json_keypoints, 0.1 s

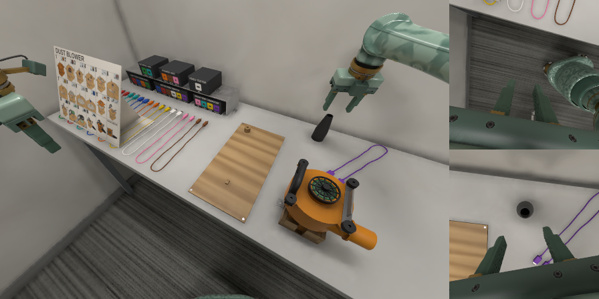R 655 -376 973, 14 -4 -99, -17 -99 2, 62. L 440 396 1022, 0 -1 -100, -48 -88 1, 30. Base. Head 0 48. Camera 179 0 1292, 67 0 -74, 0 -100 0
{"right": {"points": [639.0, -370.7, 1092.1, 662.3, -335.6, 972.5, 648.3, -416.0, 974.1]}, "left": {"points": [440.4, 396.9, 1142.4, 427.9, 374.1, 1022.5, 452.3, 418.2, 1022.2]}, "base": [0.0, 0.0, 0.000], "head": [-0.001, 0.836]}

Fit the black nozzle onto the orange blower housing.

{"right": {"points": [664.8, -381.9, 1077.9, 694.2, -349.2, 959.0, 673.2, -428.0, 960.1]}, "left": {"points": [440.4, 397.2, 1142.2, 427.9, 374.3, 1022.4, 452.3, 418.4, 1022.0]}, "base": [0.0, 0.1, 0.000]}
